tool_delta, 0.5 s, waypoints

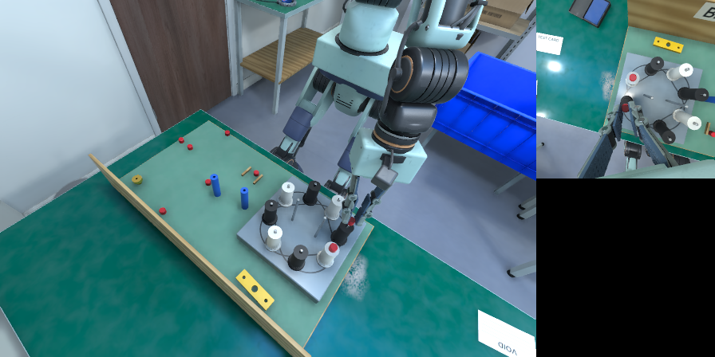R 203 437 240, -3 98 -19, -99 0 17, 15. Base. Camera 589, 5 80 60, 100 -6 0

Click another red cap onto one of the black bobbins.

R497500522501501500485 B500500500
